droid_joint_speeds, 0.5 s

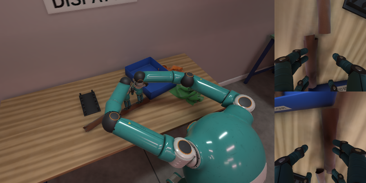R joints 119 11 -70 49 80 -90 -118, 591 120 71, 19 0 -98, -98 0 -19, 65, tips 0 -42 145, 12 40 147, -12 40 146. L joints 119 68 -92 92 -83 75 50, 591 222 73, 18 0 -98, 98 1 18, 65, tips 0 42 145, 12 -40 146, -12 -40 146. Torso joints 410. Base. Camera -77 572 977, 57 -40 -72, -56 -83 1

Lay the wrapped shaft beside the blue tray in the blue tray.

[-0.01, -0.07, 0.06, -0.16, 0.12, -0.13, -0.09, 0.48, 0.000, 0.000, 0.000, 0.000, 0.000, 0.000, 0.000, 0.000, 0.000, -0.03, -0.04, 0.01, -0.07, 0.17, 0.15, -0.08, 0.48, 0.000, 0.000, 0.000, 0.000, 0.000, 0.000, 0.000, 0.000, 0.000, 0.000, 0.000, 0.000, 0.000]
